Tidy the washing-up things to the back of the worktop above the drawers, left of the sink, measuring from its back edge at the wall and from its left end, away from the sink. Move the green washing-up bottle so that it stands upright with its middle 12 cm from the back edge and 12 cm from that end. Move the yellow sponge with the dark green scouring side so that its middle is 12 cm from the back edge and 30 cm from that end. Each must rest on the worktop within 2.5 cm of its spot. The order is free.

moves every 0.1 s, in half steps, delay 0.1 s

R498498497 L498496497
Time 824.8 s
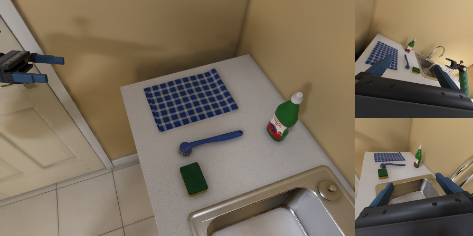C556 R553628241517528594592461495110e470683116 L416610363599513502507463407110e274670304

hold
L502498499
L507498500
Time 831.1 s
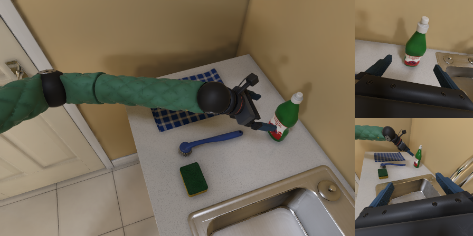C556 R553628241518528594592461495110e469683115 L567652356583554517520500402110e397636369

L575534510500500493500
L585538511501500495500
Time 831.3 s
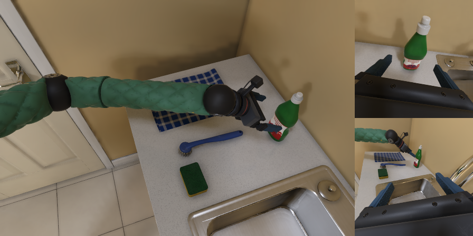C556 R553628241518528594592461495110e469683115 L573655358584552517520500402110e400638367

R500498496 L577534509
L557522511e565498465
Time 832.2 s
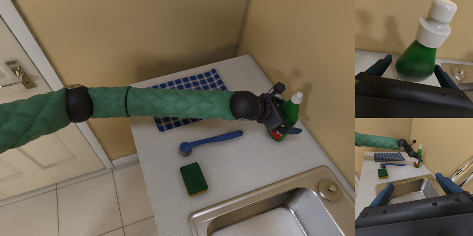C556 R553628241518528594592461495110e469683115 L591664361585550517520500402110e417639357

L499496498500500500460
L499496498502500499460
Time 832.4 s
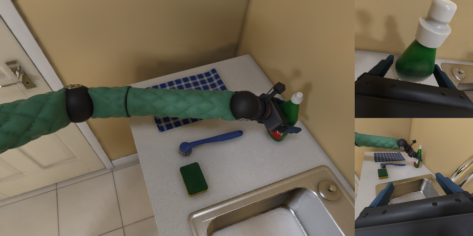C556 R553628241518528594592461495110e469683115 L591664361585550517520500402091e417639357

hold
L498496497500500500500
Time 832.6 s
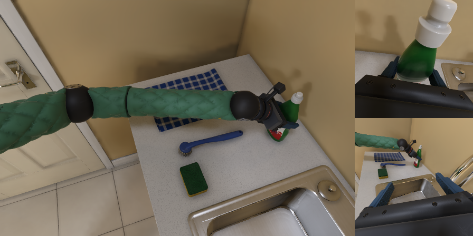C556 R553628241518528594592461495110e469683115 L592664361585550517520500402068e418639357

L496494498
L496494498500500500492
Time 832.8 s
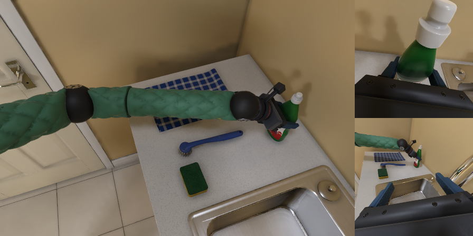C556 R553628241518528594592461495110e469683115 L591664361585550517520500402067e417640357

hold
hold
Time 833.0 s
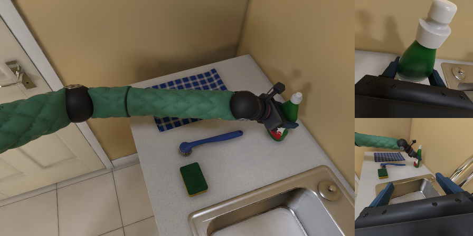C556 R553628241518528594592461495110e469683115 L591664361585550517520500402066e417640357

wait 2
L497492495
L497490495
L497490495500500500504
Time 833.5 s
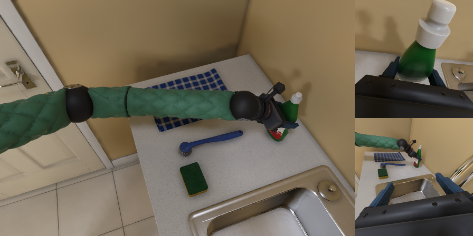C556 R553628241518528594592461495110e469683115 L591664361585550517520500402066e417640357

hold
hold
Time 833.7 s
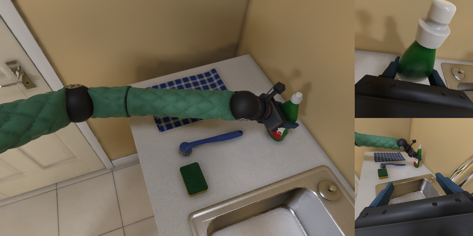C556 R553628241518528594592461495110e469683115 L591664361585550517520500402066e417639357

L496492498
hold
hold
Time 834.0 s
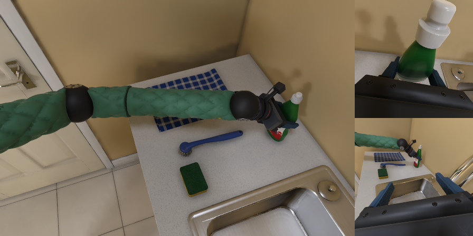C556 R553628241518528594592461495110e469683115 L591664361585550517520500402066e417639357

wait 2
L498474497
L498452497
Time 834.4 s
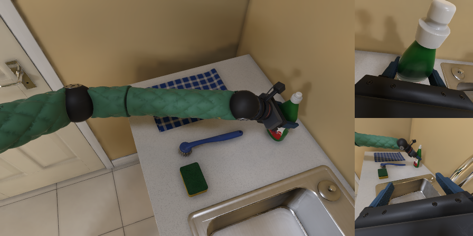C556 R553628241518528594592461495110e469683115 L591664361585550517520500402066e417639357

L498438497
L495442496
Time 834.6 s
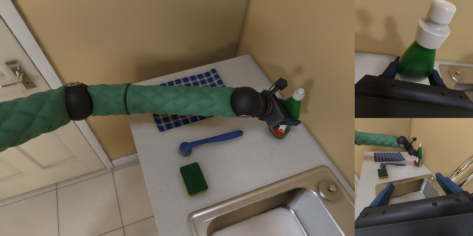C556 R553628241518528594592461495110e469683115 L591658361585550517520500402066e417638358

L496460498
hold
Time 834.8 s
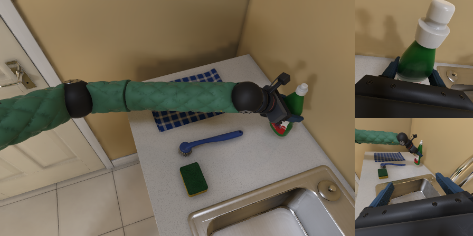C556 R553628241518528594592461495110e469683115 L591653361585550517520500402066e417636359

hold
hold
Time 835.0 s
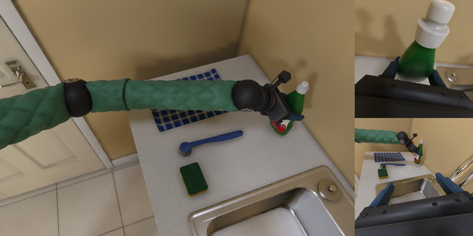C556 R553628241518528594592461495110e469683115 L591653361585550517520500402066e418636359

hold
L497494495
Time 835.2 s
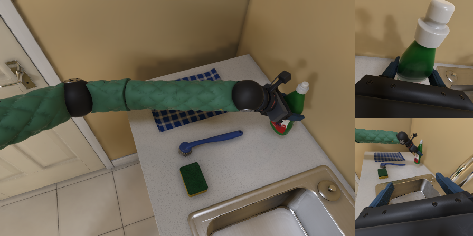C556 R553628241518528594592461495110e469683115 L591653361585550517520500402066e418636359

hold
hold
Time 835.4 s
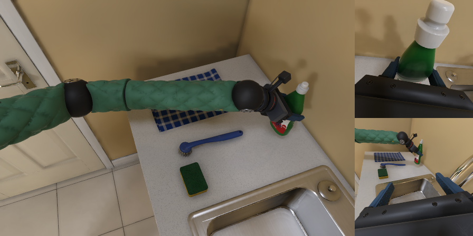C556 R553628241518528594592461495110e469683115 L591653361585550517520500402066e418636359

L498494497
hold
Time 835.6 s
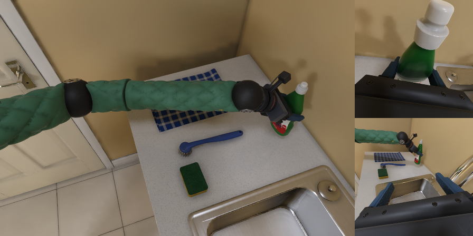C556 R553628241518528594592461495110e469683115 L591653361585550517520500402066e418636359

hold
hold
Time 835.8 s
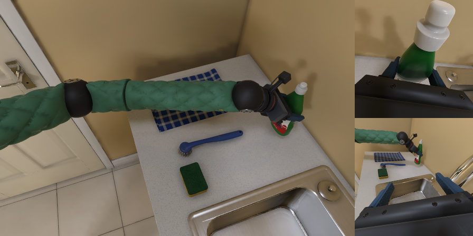C556 R553628241518528594592461495110e469683115 L591653361585550517520500402066e418636359

hold
hold
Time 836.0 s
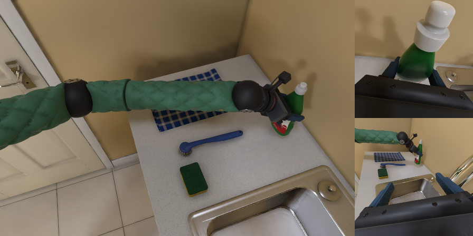C556 R553628241518528594592461495110e469683115 L591653361585550517520500402066e418636359

hold
hold
hold
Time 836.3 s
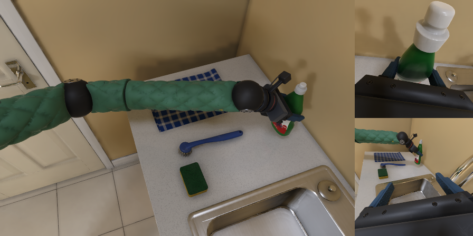C556 R553628241518528594592461495110e469683115 L591653361585550517520500402066e418636359

L490494515
L483494538
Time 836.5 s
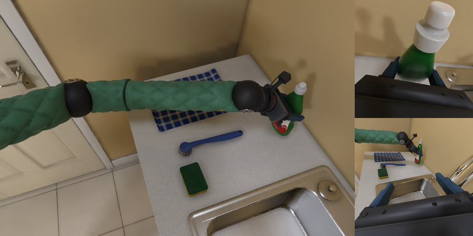C556 R553628241518528594592461495110e469683115 L591653361585550517520500402066e418636359

L474496566
L468496584e486476520
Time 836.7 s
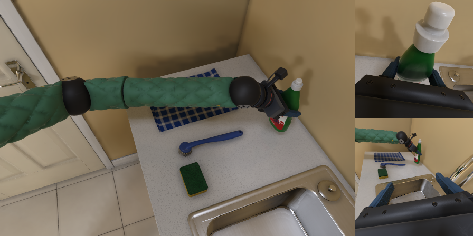C556 R553628241518528594592461495110e469683115 L589653366585550517520500402066e416635361

L462496598e482470524
L463494600e485472522
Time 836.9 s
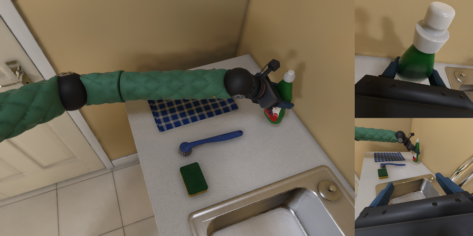C556 R553628241518528594592461495110e469683115 L586653376585550517520500402066e413633364

R498498497 L463498600e488476519
L463494600e491476517
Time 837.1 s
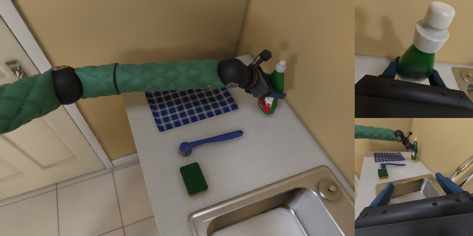C556 R553628241518528594592461495110e469683115 L582654386585550517520500402066e409630367

L462494598e495474515
L461496601
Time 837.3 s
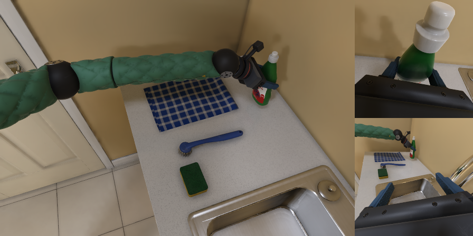C556 R553628241518528594592461495110e469683115 L579654397585550517520500402066e406627370

L461496601
L462496598
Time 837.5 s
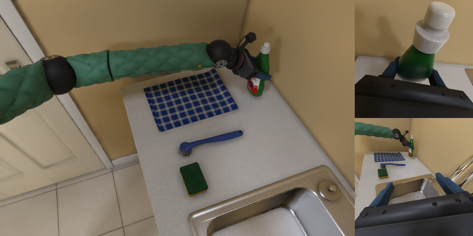C556 R553628241518528594592461495110e469683115 L575655408585550517520500402066e404624372

L463502595
L465512587
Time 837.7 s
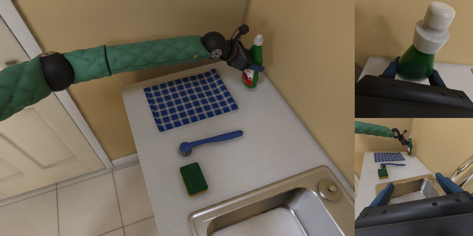C556 R553628241518528594592461495110e469683115 L572655419585550517519500402066e402622374

L471522565502500499500
L481528539
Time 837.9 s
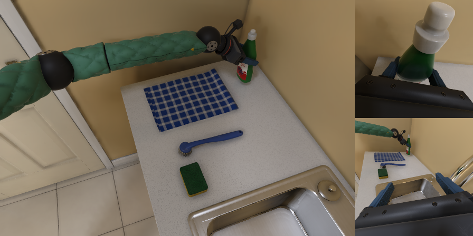C556 R553628241518528594592461495110e469683115 L569657428585550517519500402066e402622374

L490526515
L495520503
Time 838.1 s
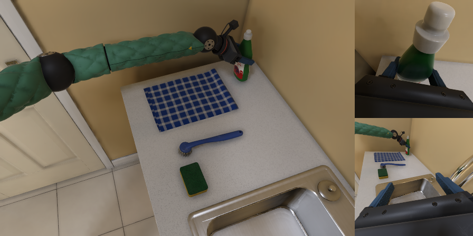C556 R553628241518528594592461495110e469683115 L567661431585550517519500402066e402623374

hold
L497498495
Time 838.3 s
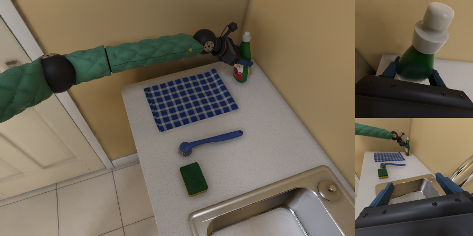C556 R553628241518528594592461495110e469683115 L567664432585550517519500402066e403624373

hold
hold
